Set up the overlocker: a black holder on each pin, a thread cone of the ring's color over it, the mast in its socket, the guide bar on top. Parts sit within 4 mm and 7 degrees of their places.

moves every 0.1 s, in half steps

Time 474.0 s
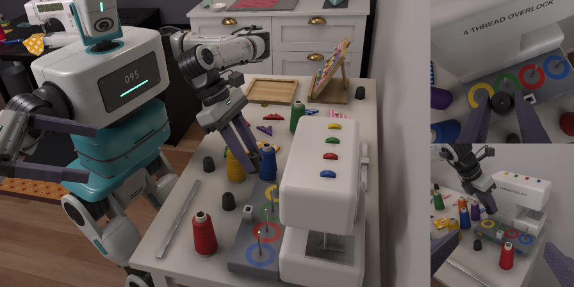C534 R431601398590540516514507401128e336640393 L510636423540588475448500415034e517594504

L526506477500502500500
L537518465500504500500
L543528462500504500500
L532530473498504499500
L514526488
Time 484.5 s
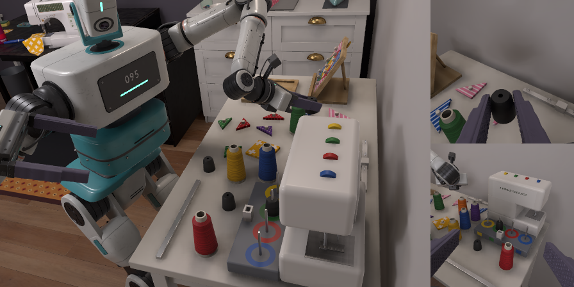C534 R431601398590540516514507401128e336640393 L555636485579549536542500409033e520571528

L434490410500522503500e463466429
L438488408500522503500e456464428
L439492407499522502500e456474431
L440494405498522499500
L443494405500524500500
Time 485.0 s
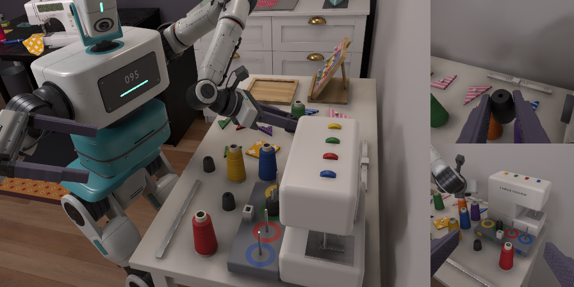C534 R431601398590540516514507401128e336640393 L537633459585550519522500402033e509564508

L444496403500524500500
L445498401500524500500
L455512406500524500500
L469534416499524502500
L486546438497522500500
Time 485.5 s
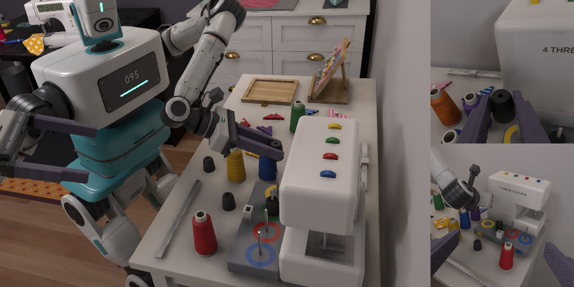C534 R431601398590540516514507401128e336640393 L525638434587550500500501400033e500568493

L497540466498514499500
L502526487500508500500
L504512495
hold
hold
hold
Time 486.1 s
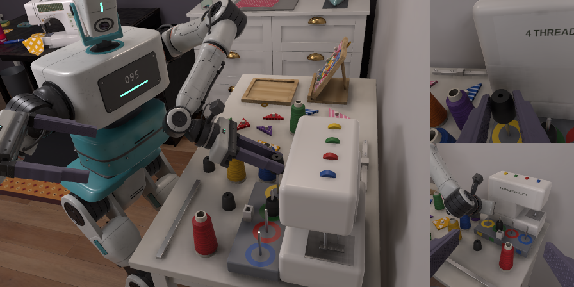C534 R431601398590540516514507401128e336640393 L526643431586550495495500400033e500572490

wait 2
L500504500
L502508501
L502510501
L500510500e496500495
L498510499
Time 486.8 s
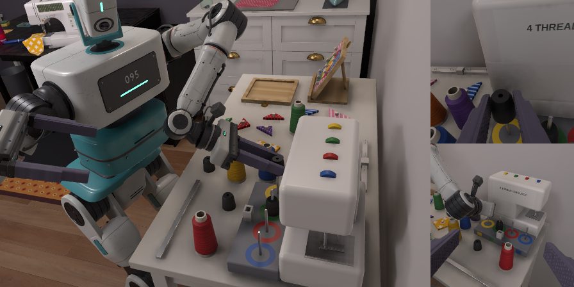C534 R431601398590540516514507401128e336640393 L526644431587550496495500400033e500572490

L500510500
hold
L500502500
hold
hold
L500514500
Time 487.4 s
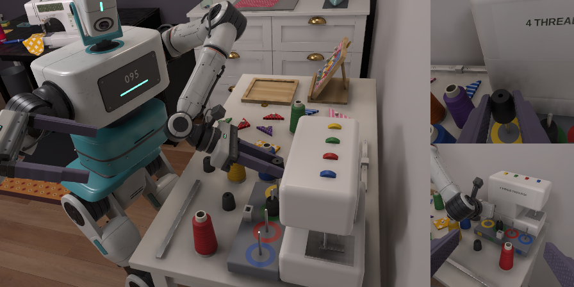C534 R431601398590540516514507401128e336640393 L526646431586550496495500400033e500573489

L500532500
L500548500
L500554500
L500548500
L500536500
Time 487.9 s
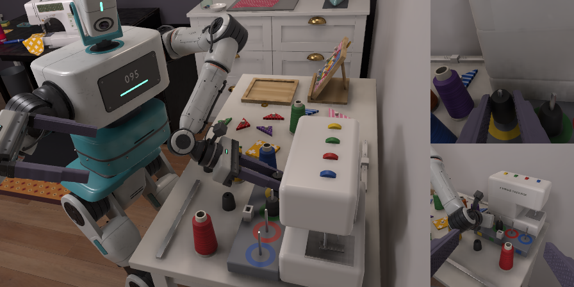C534 R431601398590540516514507401128e336640393 L526657431587550496495500400033e500581486

L500526500
L500518500500500500513
hold
hold
hold
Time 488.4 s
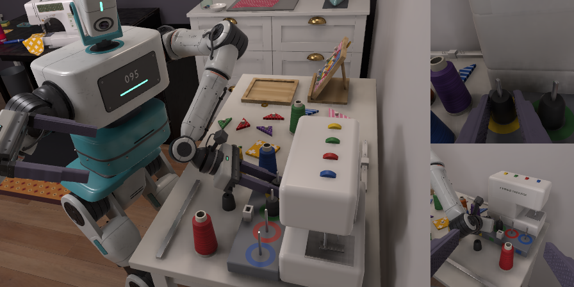C534 R431601398590540516514507401128e336640393 L526662431587550496495500400035e499583485

hold
hold
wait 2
Re509506494
Re525514489
Re538518485
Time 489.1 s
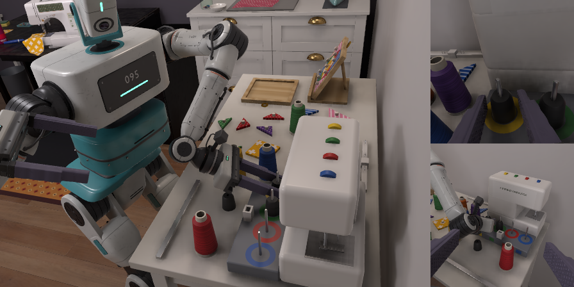C534 R431601398590540516514507401128e338642392 L526662431587550496495500400046e499583485

Re542518483
Re545518483 L500502500
Re547516482
Re549514484
Re552512486
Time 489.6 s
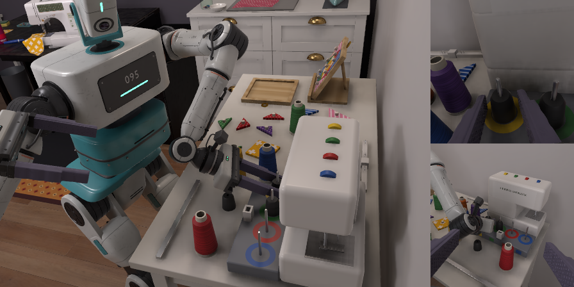C534 R431601398590540516514507401128e351646387 L526662431587550496495500400046e499583485

Re555510485
R509502501499500502460 L500494500
R524502505499498504460 L500478500
R543506512497496508460 L500456500
R566514521495494511500 L500436500
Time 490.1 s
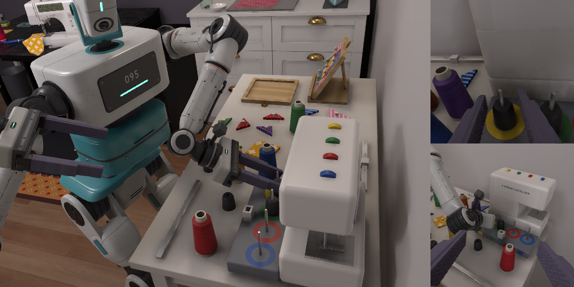C534 R436601399588544517516507401107e357644383 L526657431587550495495500400046e500580486

R581522529492492514460 L503426507500502503500e503446530
R583532538492492514468e500438466 L505424514501504508500e512440545
R579538545492492514500e507436466 L512436531503506512500
R572540544495494514500e521442468 L521460552504508515500
R567542544496494512500e564474472 L527478569504510518500
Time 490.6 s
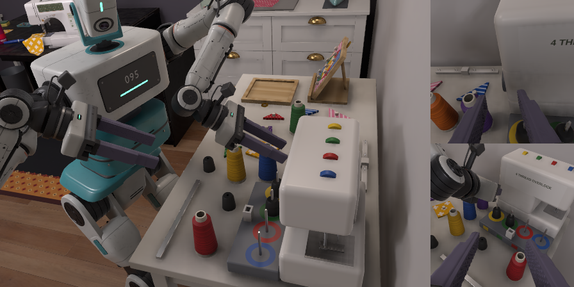C534 R459612410579559520522503403059e357627374 L529639440581559492488502401046e506566501

R567546551493492513500e602498478 L531486579504512518500
R567550558492492514500e611496484 L534490586505512521500
R558554567493492517500e609496493 L536492590505510521500
R549558572493492517500 L536494590506510519500
R540558578493490517500 L533496591506510519500
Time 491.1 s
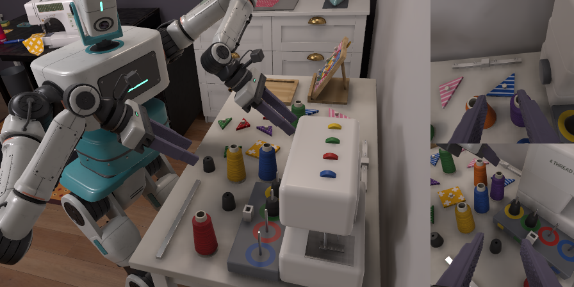C534 R475627428567571521530501405056e387626371 L539636464567573486476503403046e517562536

R527558582493490517500 L535494592505510521500
R515558585493492517500 L535494592505510521500
R506558588493492517500 L535494592506510519500e484536624
R500556589493492517500 L535494592506510519500e476542611
R494554587494492515500 L533494591506510519500e475552600
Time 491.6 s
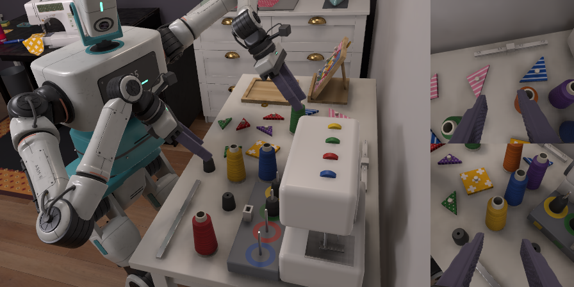C534 R478643452552583521537499407056e414628380 L548635489550585483466501406046e515572573

R493556589494492515500 L531496584505510516500e473548582
R495558585494492515500e569488545 L528494574505510514500
R497558576494492515500e557484541 L522496555505506511500
R500556564495492514500 L513498534504504508500
R503544544497494510500 L505498516
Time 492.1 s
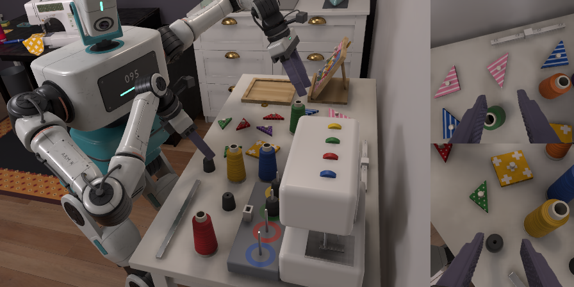C534 R478659472539590519544500410056e432628393 L554634505538591483459500409046e509582588

R505530524498496506500
R503514510
R500504503
hold
hold
R500516500
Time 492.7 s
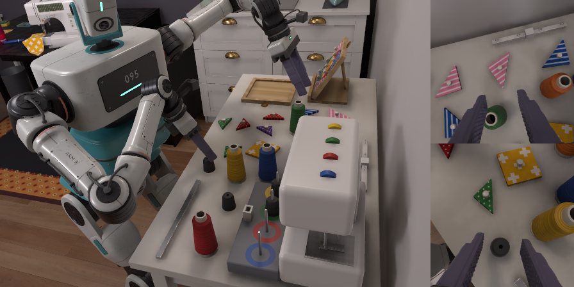C534 R478662475537591518545500411056e434629396 L554634505539591483460500409046e509582588

R500532500
R500540500
R500542500
R500534500
R500524500
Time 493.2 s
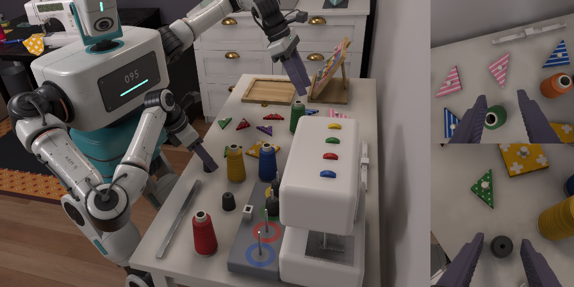C534 R478672475537591519545500411056e430635395 L554634505539591483460500409046e509582588

R500512500
hold
hold
R500500500499500502472
hold
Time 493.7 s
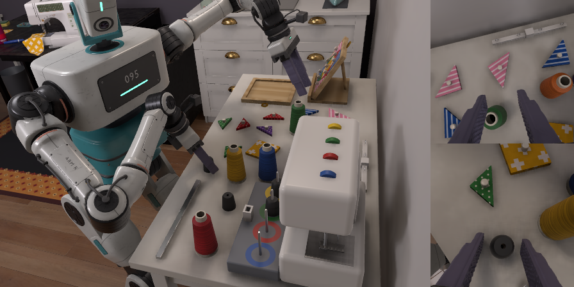C534 R478673475537591518545500411056e430635395 L554634505539591483460500409046e509582588

hold
hold
hold
hold
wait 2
R500490500500500500493
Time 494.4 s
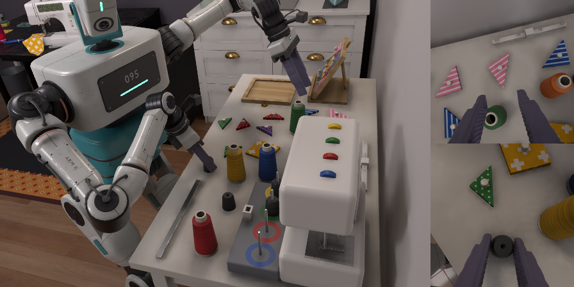C534 R478673475537591518545500411034e430635395 L554634505539591483460500409046e509582588

R500474500
R503456490500502500500
R504442471500506500500
R507442446500512500504
R512452422500516500500
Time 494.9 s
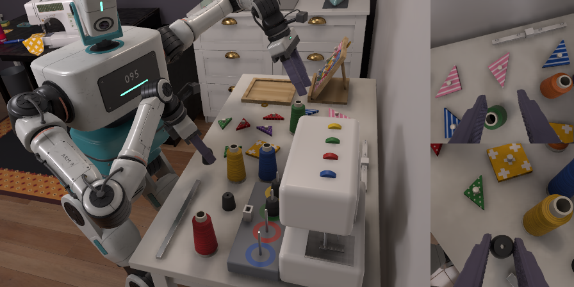C534 R479661468538591516541500409033e430629392 L554634505539591483460500409046e509582588

R518462407500520500500
R523464403500522500500
R529466402500522500500
R535468404500522500500
R540468408500522500500
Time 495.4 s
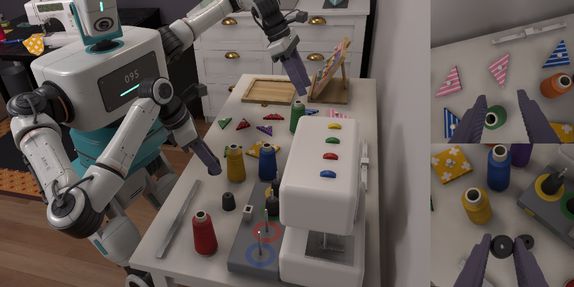C534 R486651442540591510522501402033e419623381 L554634505539591483460500409046e509582588

R546468410498522499500
R552472411497520500500
R557474415498520499500
R560476417498522499500
R563478417498522499500
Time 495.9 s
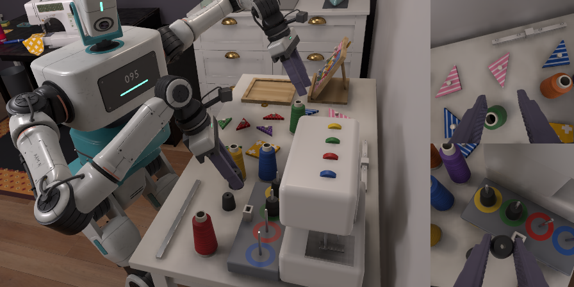C534 R500643417541591501501500400033e418616378 L554634505539591483460500409046e509582588

R560484420498522499500
R557494425498522499500
R545506441498520499500
R527516466500514497500
R513516485500508497500
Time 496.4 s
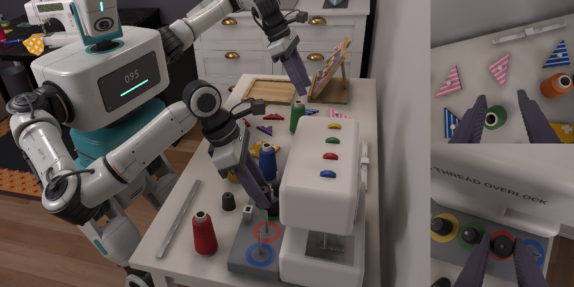C534 R513642400540592494484500401033e422613380 L554634505539591483460500409046e509582588

R505510494498504499500 L500500500
hold
hold
hold
hold
R499506502
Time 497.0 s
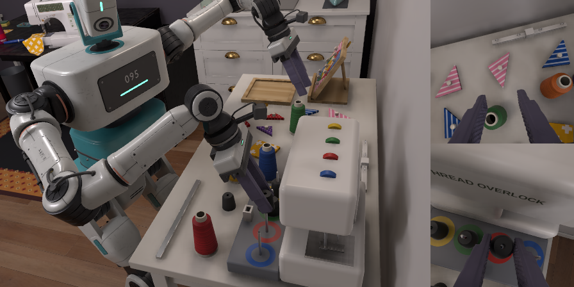C534 R514644399541591492482500402033e422613380 L554634505539591483460500409046e509582588

R499512502
R498516499
R501516498
R501524498
R500536500
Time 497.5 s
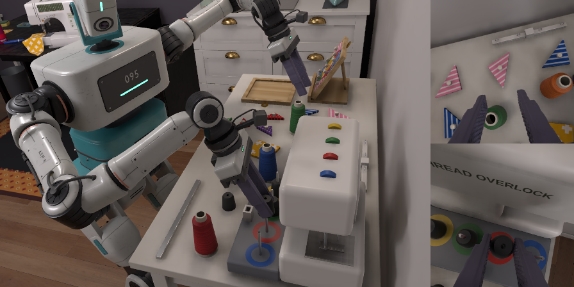C534 R514647399541591492482500402033e421616380 L554634505539591483460500409046e509582588

R500546500
R500552500
R498548499
R498538499
R500526500
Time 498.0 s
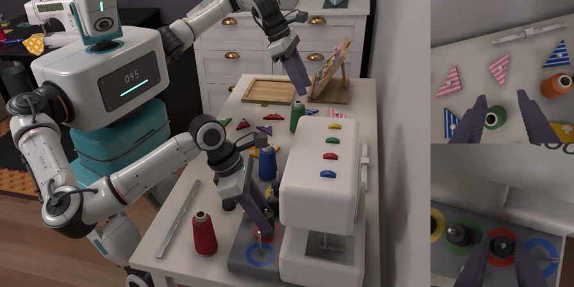C534 R514661399541591493482500402034e419622380 L554634505539591483460500409046e509582588

R500518500500500500512
R500510500
hold
hold
hold
hold
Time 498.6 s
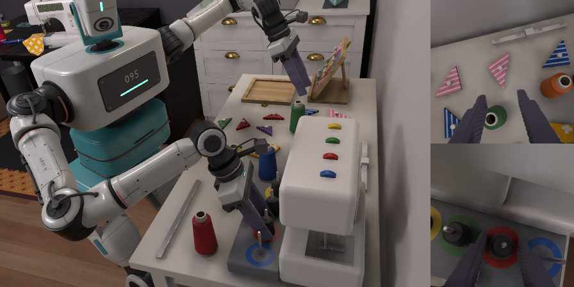C534 R514663399541591493482500402046e418623380 L554634505539591483460500409046e509582588

R492482501
R483464503
R473448510
R465444524499500502510
R457466553e500500500
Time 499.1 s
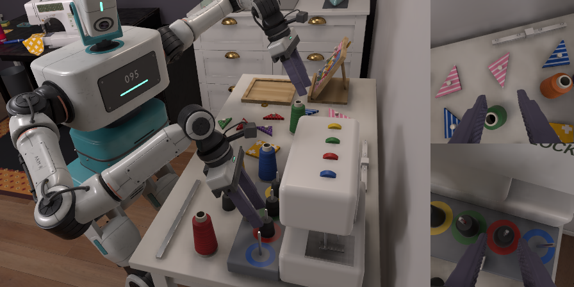C534 R508653402541591492482500402046e417619378 L554634505539591483460500409046e509582588

R454496578e504514505
R454516590
R455522593
R458528586503500500500
R464530573
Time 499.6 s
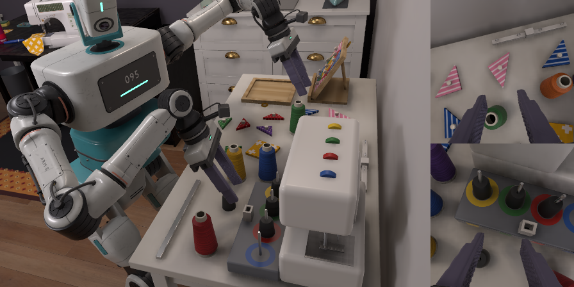C534 R496656425541591492481500402056e419624381 L554634505539591483460500409046e509582588

R475530548
R487526525
R495518511
R500506503500500500500
R500500500
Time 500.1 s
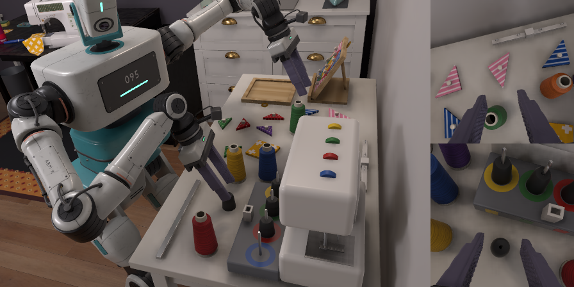C534 R492662432541591492481500402056e420628383 L554634505539591483460500409046e509582588

hold
R500502500
R500516500
R500532500
R500540500
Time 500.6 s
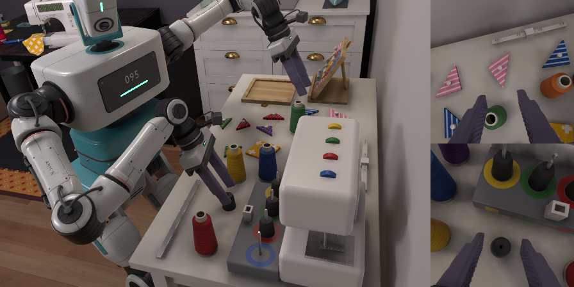C534 R492666432541591492481500402056e419629383 L554634505539591483460500409046e509582588

R500542500
R500534500
R500524500
R500512500
hold
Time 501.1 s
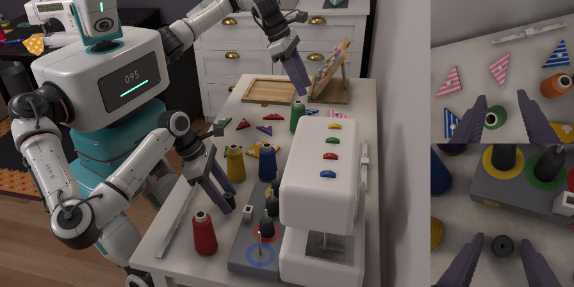C534 R492673432541591492481500402056e417633383 L554634505539591483460500409046e509582588

hold
R500500500500500500472
hold
hold
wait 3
R500496500500500500492
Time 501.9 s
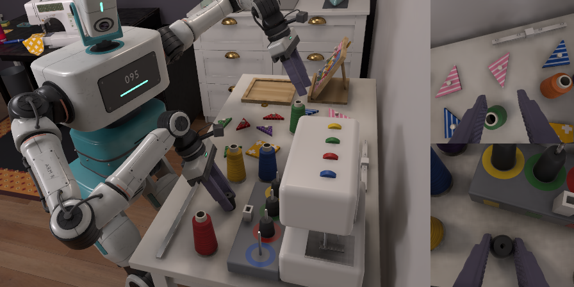C534 R492673432541591492481500402034e417633383 L554634505539591483460500409046e509582588

R500484500
R501470498
R503452490500502500500
R508438476500504500500
R514436456499504502500
